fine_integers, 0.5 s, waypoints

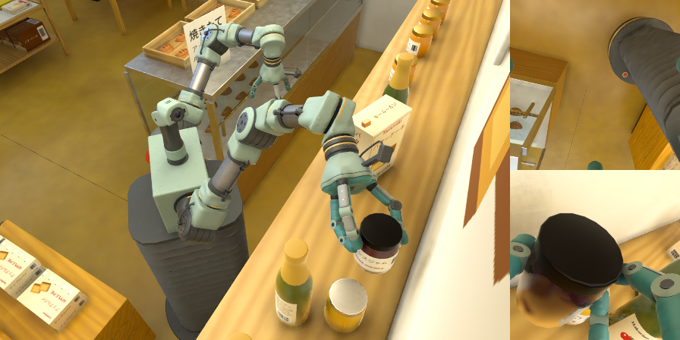R 328 -594 1648, -13 -94 -32, -99 14 -1, 51, tips 0 -63 149, 13 13 147, -14 13 147. L 407 217 1324, 0 0 -100, 0 -100 0, 142, tips 0 82 147, 71 -41 147, -71 -41 147. Camera 111 -859 2179, 12 65 -75, 97 -25 -5
32824,-59413,164804,13201,-15278,9607,5103,0,-6269,14853,1294,1312,14705,-1425,1318,14680,40691,21717,132418,31412,3,-38,14210,0,8201,14657,7111,-4103,14652,-7109,-4105,14653

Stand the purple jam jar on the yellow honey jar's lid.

27043,-63274,165309,11270,-16451,8186,3617,0,-3487,14777,923,-436,14157,-877,-325,14099,40572,21577,132505,31402,2,-28,14210,0,8201,14657,7111,-4103,14652,-7108,-4105,14653
